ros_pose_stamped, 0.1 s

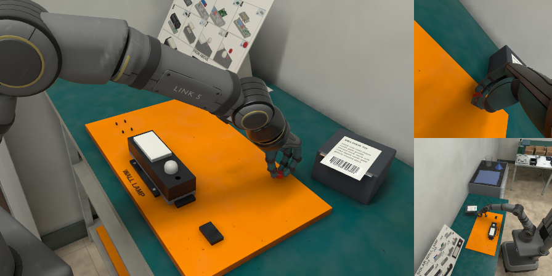R 535 -280 40, 0 0 -100, 94 -34 0, 9, tips 13 28 104, 18 49 105, 4 49 105. Camera 11 -481 499, 66 48 -58, 60 -80 3
pose: {position: {x: 0.5346, y: -0.2798, z: 0.0400}, orientation: {x: 0.819, y: 0.574, z: -0.001, w: 0.001}}
gripper: {position: 0.0086}
thumb: {thumb_x: 0.0130, thumb_y: 0.0281, thumb_z: 0.1043}
index: {index_x: 0.0181, index_y: 0.0492, index_z: 0.1048}
middle: {middle_x: 0.0038, middle_y: 0.0495, middle_z: 0.1053}

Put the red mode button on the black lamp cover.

pose: {position: {x: 0.4957, y: -0.2474, z: 0.0578}, orientation: {x: 0.819, y: 0.574, z: -0.002, w: 0.000}}
gripper: {position: 0.0000}
thumb: {thumb_x: 0.0129, thumb_y: 0.0338, thumb_z: 0.1024}
index: {index_x: 0.0176, index_y: 0.0458, index_z: 0.1036}
middle: {middle_x: 0.0039, middle_y: 0.0467, middle_z: 0.1042}
